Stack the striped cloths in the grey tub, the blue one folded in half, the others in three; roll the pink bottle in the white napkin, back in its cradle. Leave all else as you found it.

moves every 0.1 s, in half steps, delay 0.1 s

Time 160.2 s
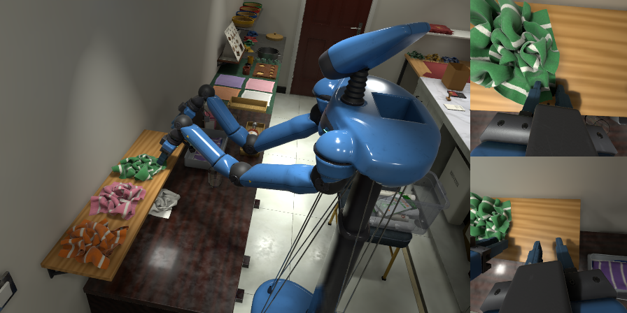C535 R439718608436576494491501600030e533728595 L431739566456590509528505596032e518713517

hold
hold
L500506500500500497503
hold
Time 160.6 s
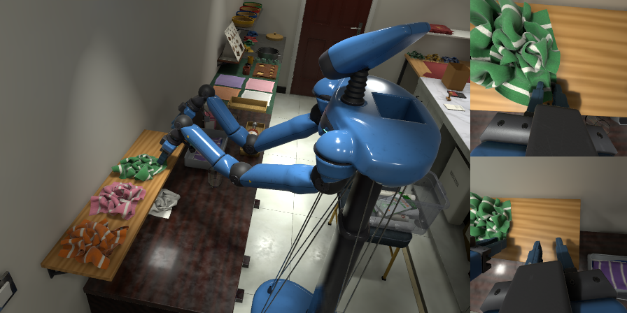C535 R439718608436576494491501600030e533728595 L431739566456589508528505596022e518713517

L500504500500500500490
L500504500500500500490
L500506500502500499490
R500500500
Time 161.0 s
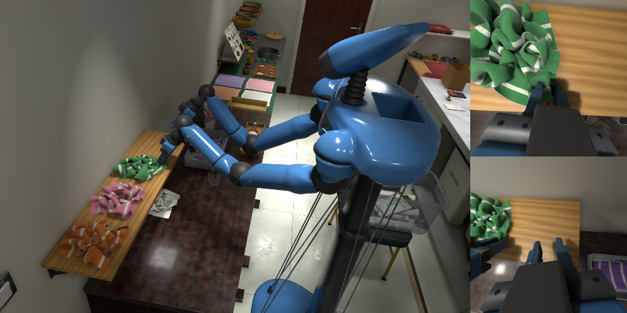C535 R439718608436576494491501600030e533728595 L431739566456590508528505596020e518712517

L500506500500500500503
hold
L500506500499500498491
L500506500499500498491
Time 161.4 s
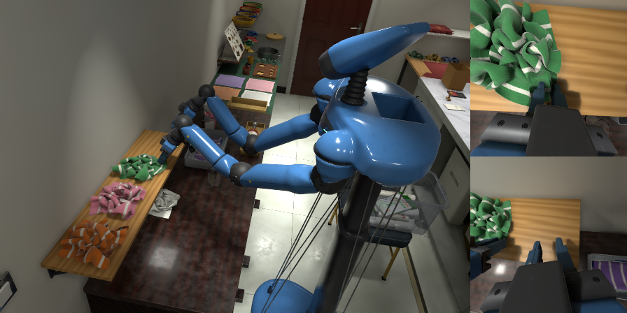C535 R439718608436576494491501600030e533728595 L431739566456589509528505596019e518713517

L500508500500500500491
L500506500
L500506500502500499497
hold
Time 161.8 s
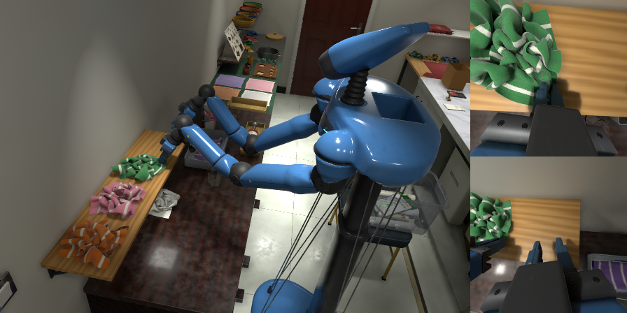C535 R439718608436576494491501600030e533728595 L431739566456589508528505596010e518713517

hold
L500506500499500498500
hold
hold
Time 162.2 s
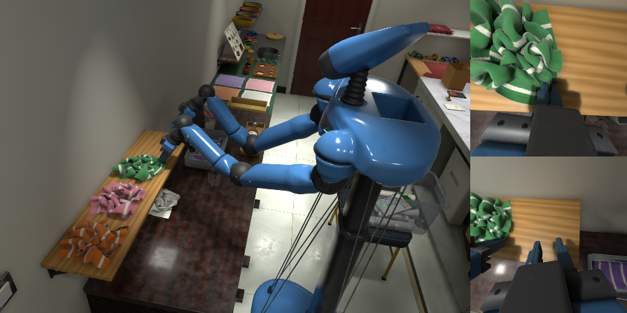C535 R439718608436576494491501600030e533728595 L431739566456590509528504596006e518712517

hold
hold
hold
hold
hold
hold
hold
hold
hold
hold
hold
L499508498
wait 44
R496502498 L505502496501504502500
R491502495 L511498494502510503500
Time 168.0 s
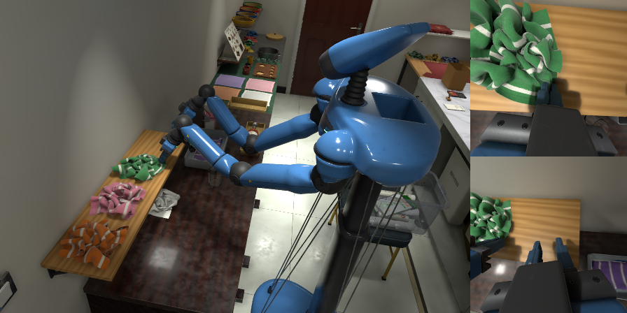C535 R439718608436576494491501600030e533728595 L431739566457590509528505596006e517712517

R488500492501498502500 L514494492505512503500
R488500492 L515488490507514505495
R488500492 L520484489506516508500
R487500490 L521484488506518508500
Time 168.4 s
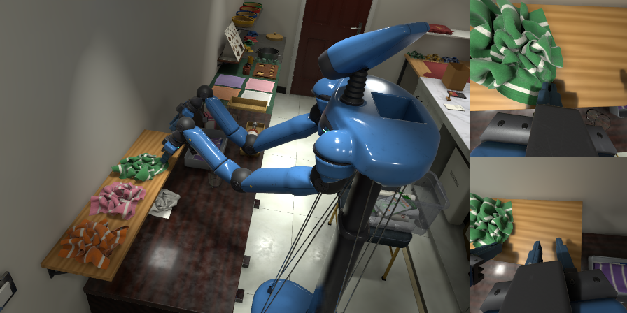C535 R436719607435576493490500600030e532727594 L434737565454587517538502592004e521721513

R486500488501498502500 L522486490507518505500
R483500485 L520488489507518505500
R479502481500498500500 L520492487506518508500
R476504476500498503500 L522496483506518508500
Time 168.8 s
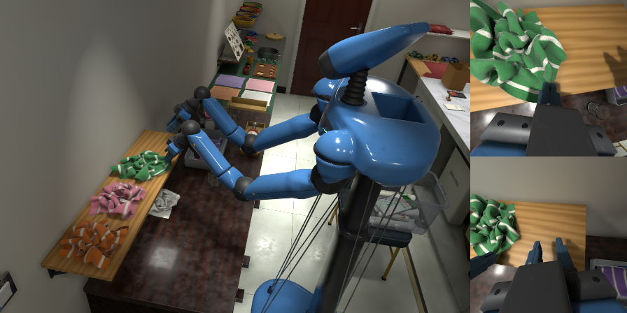C535 R433719604435576493489500599030e530726592 L439734562453584528550500586003e524728508

R472504468500496503500 L527496479506520508500
R469504461500496503500 L529494479506522508500
R466504458500496503500 L528496478505522506500
R465504456500496503500 L524496478505518506500
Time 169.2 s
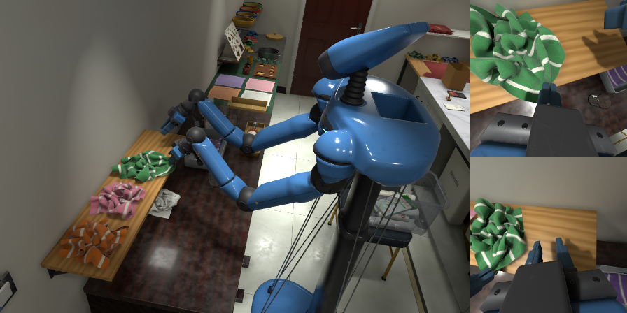C535 R427720598434575491487500599030e528724590 L444733559453580537561500579003e526734503

R465506459500496503500 L520498484504514505500
R466506461 L514500489502510503500
R468506464500498503500 L508498491501506502500
R470508465 L506500495500504500500
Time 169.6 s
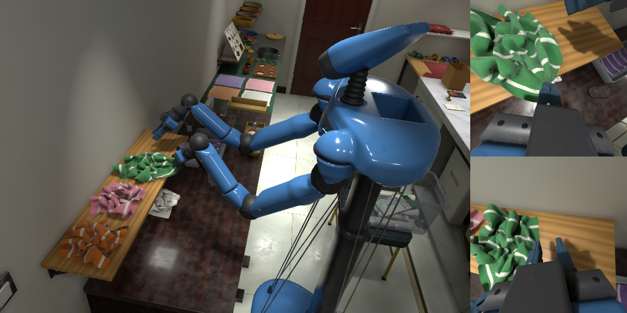C535 R419722588433574489484500599030e525721585 L448732555454577545570500572003e529739499

R468508467500500503500 L503500498
R467506465500498503500 L502500496
R468508464500498503500 L502498496500502500500
R470508465 L503498498
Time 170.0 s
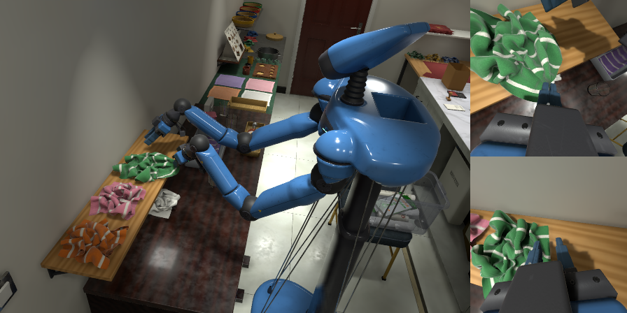C535 R411724580432572488483500598030e522716580 L449733554455577545571500571003e529739498

R472508468500500503500
R474506474 L502500499
R480506478 L502500499
R486504486 L502500499500502500500
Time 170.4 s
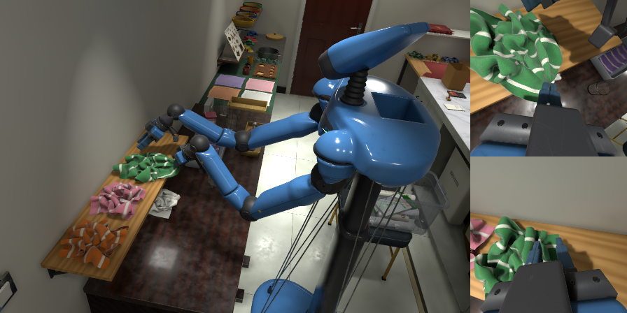C535 R405726573431571488483500598030e520712577 L450732553455577546571500570003e529740498

R494500492500500503500
hold
hold
R500498500
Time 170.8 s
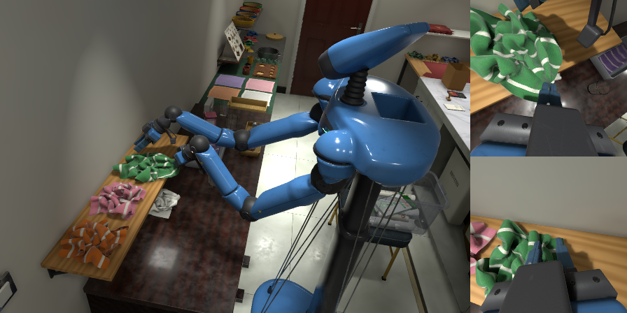C535 R403726571430571488483500598030e520712577 L450733553455577546572500570003e529740498

hold
R500500500
R495506504500502497500
R491512507501506494500 L502498499
R488516510501508494500
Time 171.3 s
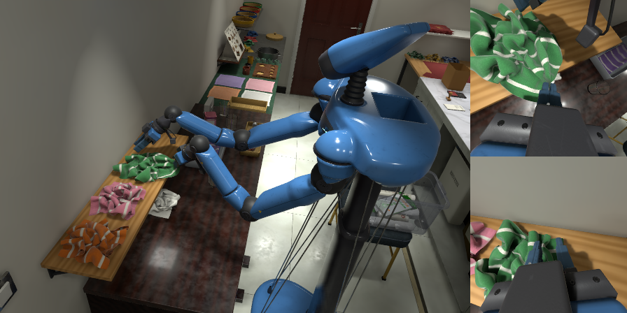C535 R403727571431571488483500599030e519711577 L450733553455577546572500570003e529740498

R486518508501508494500
R486518508501508494500
R488518507500506497500
R489518506500504500500
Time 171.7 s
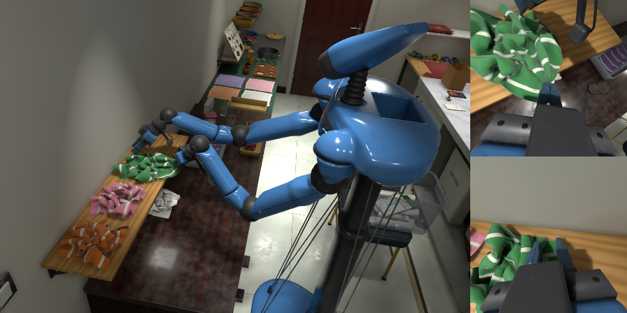C535 R399731574433574493489500599030e517705576 L450732553455577546572500570003e529740498

R491518505
R491518502500502500500
R493516501
R493512501500502500500
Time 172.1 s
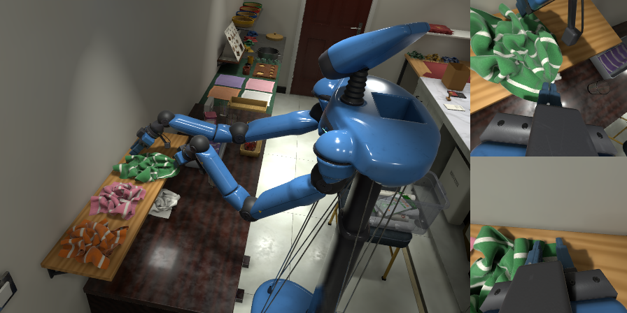C535 R397735575434574494491500600030e516702576 L450732553455577546572500570003e529740498

R493510501
R497506500
hold
hold
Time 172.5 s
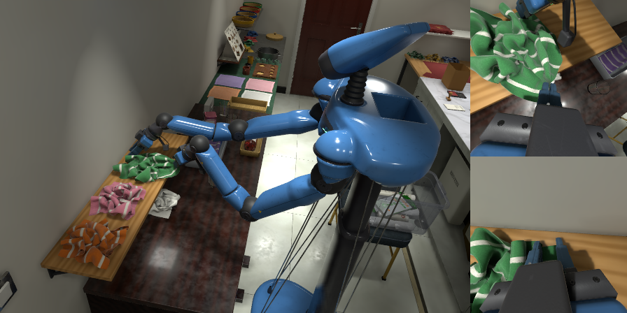C535 R396738575434575495492500600030e515699576 L450732553455577546572500570003e529740498

hold
hold
R502502499
R502506499
hold
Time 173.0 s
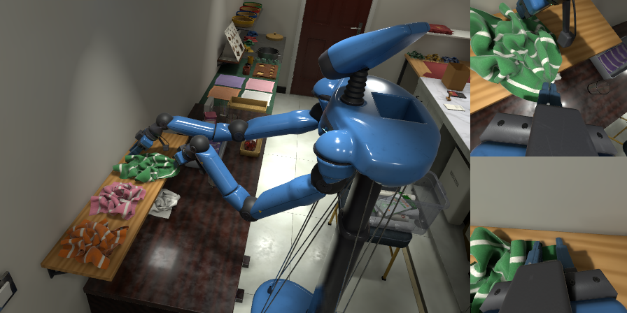C535 R396738575433574495492500600030e515699576 L450732553455577546572500570003e529740498

R503504500
hold
R500506500
hold
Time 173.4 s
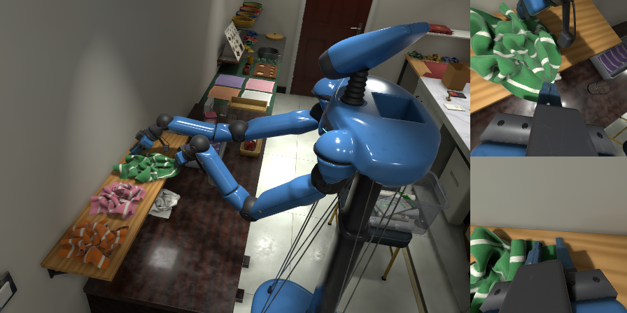C535 R396738575433574495492500600030e515700576 L450732553455577546572500570003e529740498

R500506500502500499493
R500508500
hold
hold
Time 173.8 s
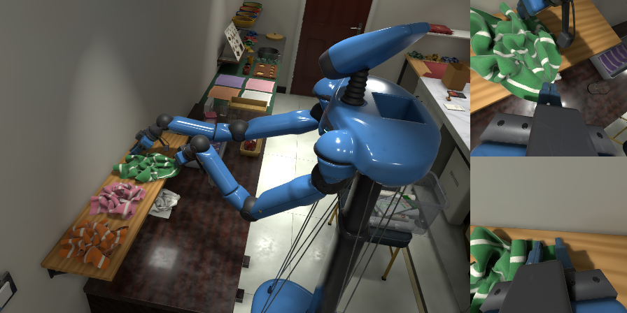C535 R396738574433574495492500600023e515699576 L450732553455577546572500570003e529740498

R501508502500500500496
hold
R501508502500500497500
hold
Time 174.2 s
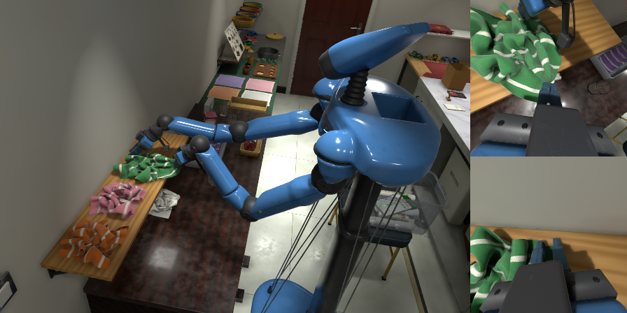C535 R396738574433574495492500600019e515701576 L450732553455577546572500570003e529740497

R501508502502500499494
hold
R500510500
hold
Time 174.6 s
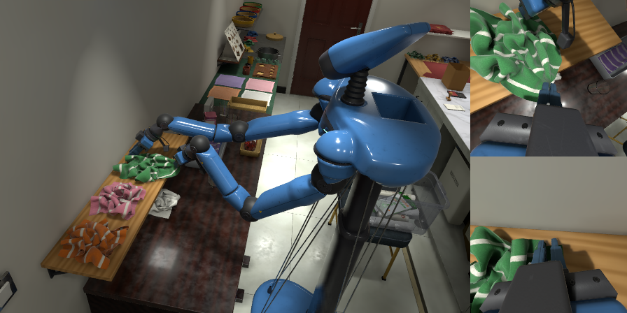C535 R396738574433574495492500600013e515700576 L450732553455577546572500570003e529740498

R501510502500500497496
hold
R501510502502500499495
hold
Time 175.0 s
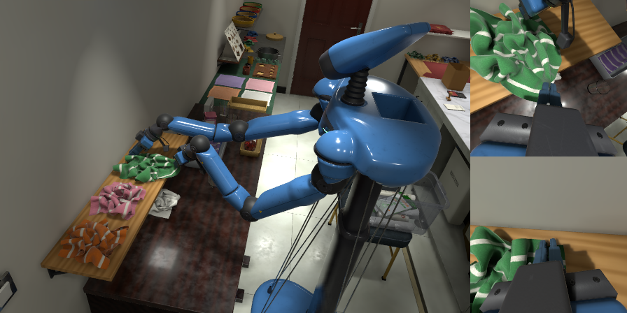C535 R396738574433574495492500600001e515700576 L450732553455577546572500570003e529740498

R500510500
hold
hold
hold
hold
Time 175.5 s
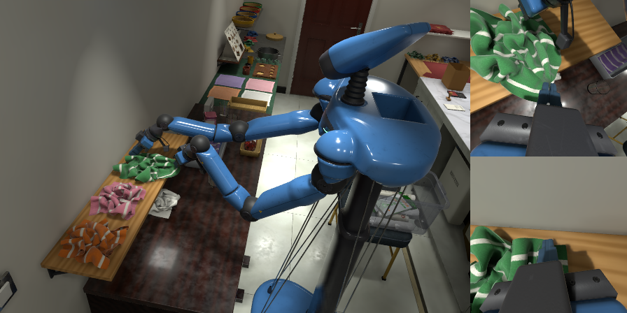C535 R396738574433574495492500600000e515700576 L450732553455577546572500570003e529740498

hold
R501502502499500498508
R501498502499500498510
R500492503
R500488503502500499511
R501490507500502500500
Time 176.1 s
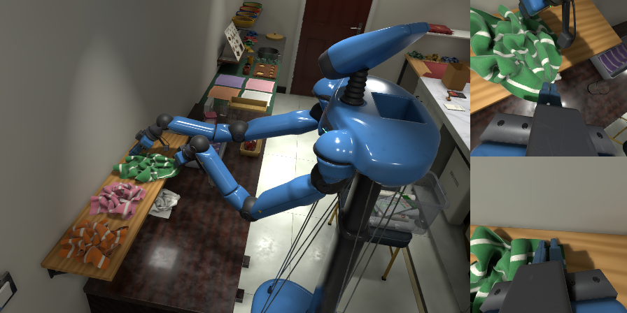C535 R396737574434575495492500600017e515700576 L450733553455577546572500570003e529740498

R502494512499504498508
R502496516499504498500
R501496514498504501500
R500502510
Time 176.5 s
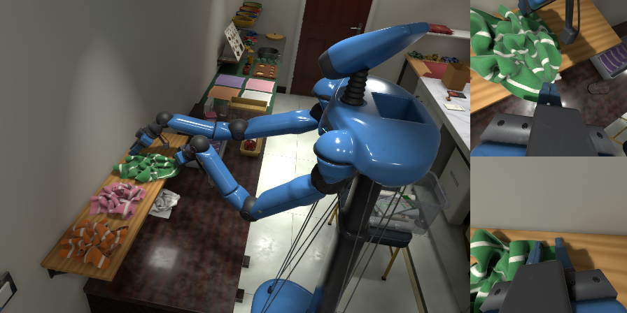C535 R396736576434575496494501600027e515699577 L450732553455577546572500570003e529740498

R501504504
R501506502
R500508500
R500508500
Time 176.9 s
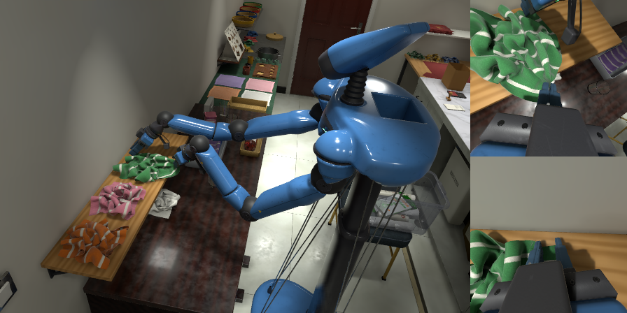C535 R396737578434575496495501600027e515700578 L450732553455577546572500570003e529740498

R502506499
hold
hold
R504498499499500496500
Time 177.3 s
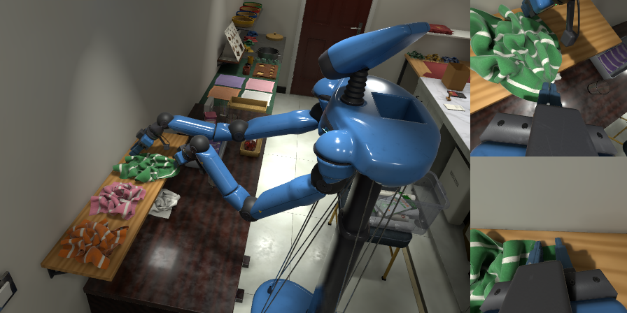C535 R396738578433574496495501600027e515700577 L450732553455577546572500570003e529740498

R506492498499500493500
R506490498502500493500
R507488497502500493500
R511492494501500494500
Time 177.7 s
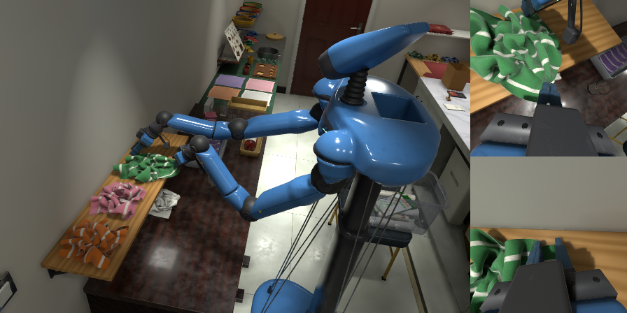C535 R397737577436577496495501600027e514698577 L450732553455577546572500570003e529740498

R513496494501500494500
R513500494501500494500
R511500494
R507502497
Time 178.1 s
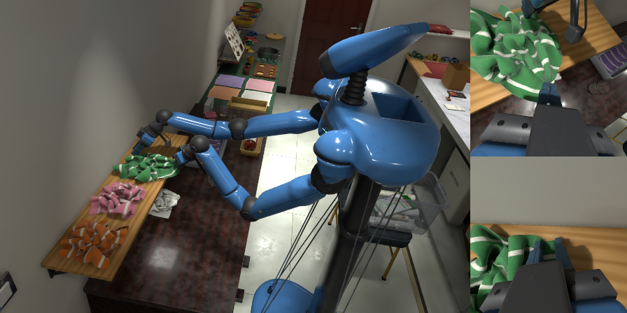C535 R400736576440580497495501600027e514698577 L450732553455577546572500570003e529740498

R503504498
R502506499
R502506499
R501504502
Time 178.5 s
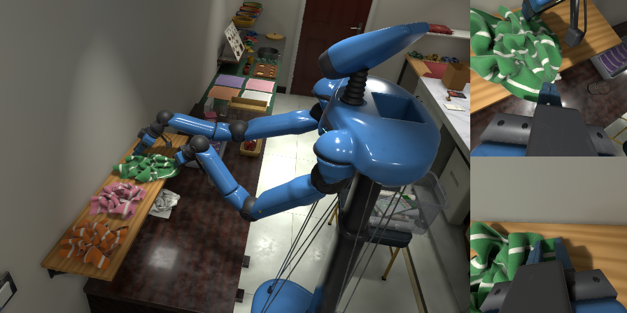C535 R400737576440580497495501600027e515700576 L450732553455577546572500570003e529740498

hold
hold
hold
R502502499497500500500
R502506499494498499500
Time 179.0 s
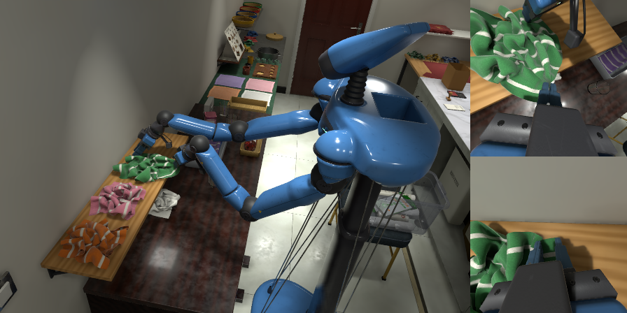C535 R401738576440580497495501600027e515700576 L450732553455577546572500570003e529740498

R500506500
R500504500
R500506500
hold
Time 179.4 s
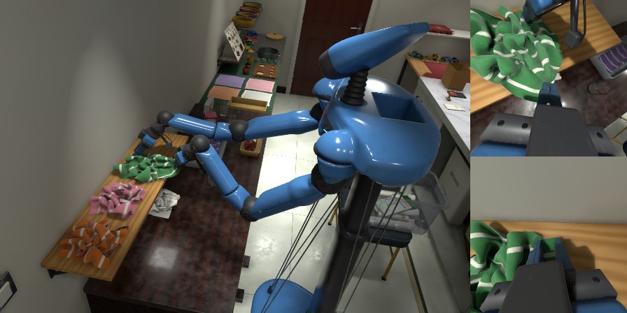C535 R401739576440580494495503600027e515700577 L450732553455577546572500570003e529740498

hold
R500508500
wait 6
R500510500
hold
R500510500499500498494
hold
hold
hold
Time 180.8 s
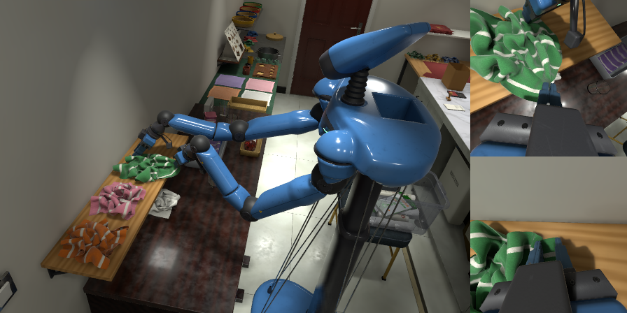C535 R401739576440580494495503600021e515700577 L450732553455577546572500570003e529740498

R500510500499500498496
hold
R500510497499500498496
hold
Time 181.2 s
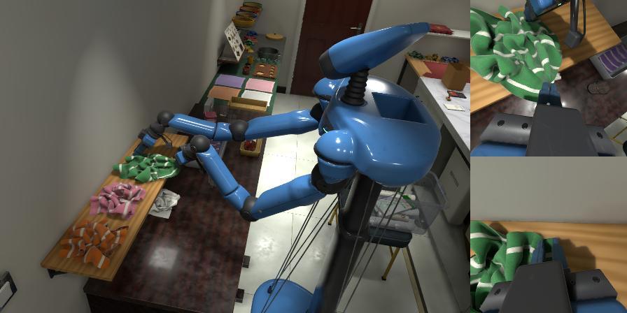C535 R400739576440580494495503600013e515700577 L450732553455577546572500570003e529740498

R500512497500500497496
hold
R502510496499498498495
R501512494
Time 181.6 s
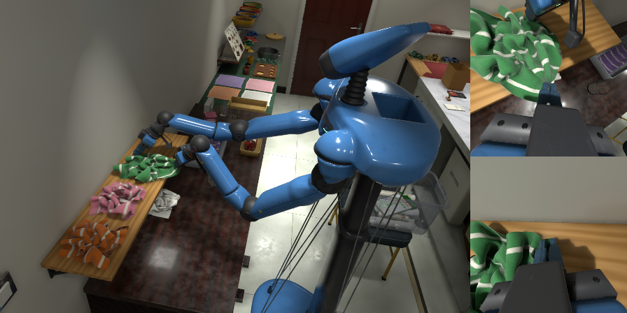C535 R401739576440580494494503600000e515700577 L450732553455577546572500570003e529740498

hold
hold
hold
hold
hold
hold
hold
hold
hold
hold
R500510497
hold
R500512497
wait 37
R500510497
hold
R500512497
hold
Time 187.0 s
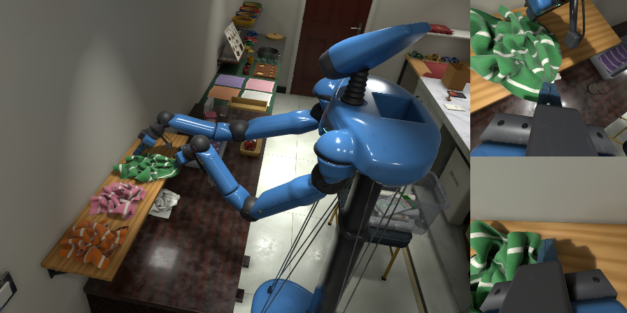C535 R400739575440580494494503600000e515700577 L450732553455577546572500570003e529740498

hold
R503510500
R504510505502502499500
R504508512
R505508519502502499500
R507508525503502498500
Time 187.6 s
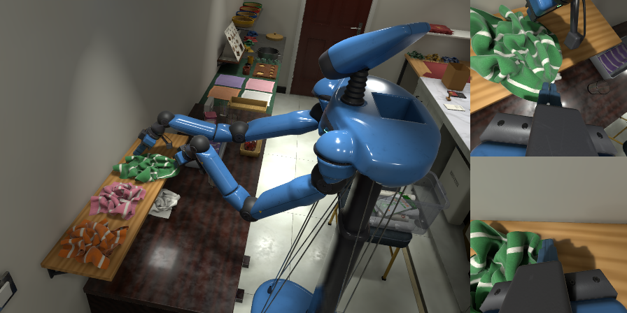C535 R401739576440580495495503600000e516702577 L450732553455577546572500570003e529740497

R508508527503504498500
R507506525
R506506523502502499500
R505506519502502499500
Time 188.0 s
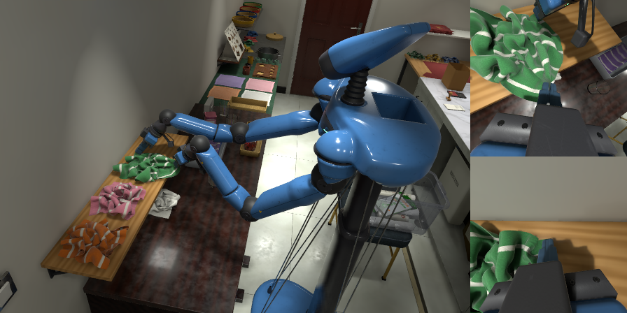C535 R402739582440580497497501600000e517704579 L450732553455577546572500570003e529740498

R504506515502502499500
R504506512
hold
hold
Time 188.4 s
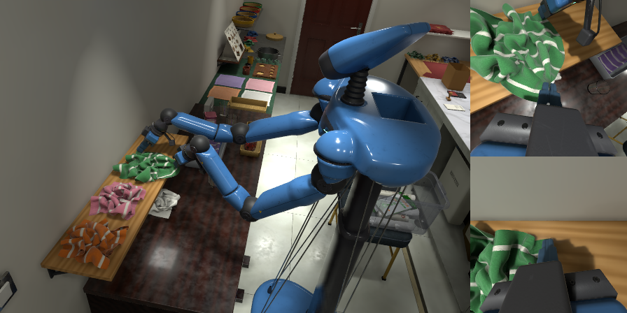C535 R403739584440580498498500600000e517705580 L450732553455577546572500570003e529740498

hold
R501500504
R501496507502500499510
R500494503
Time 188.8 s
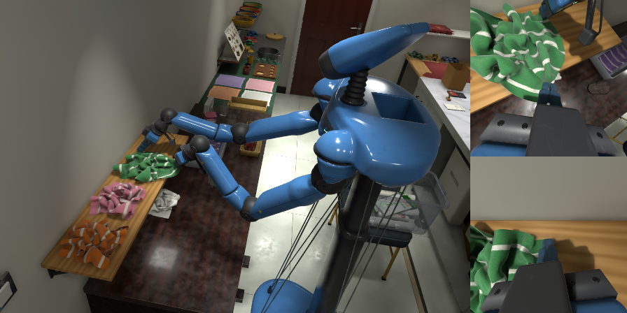C535 R403738585440580499498500600000e517705580 L450732553455577546572500570003e529740498

R501496494500500500520
R501496489
R502498486500500500512
R502498486
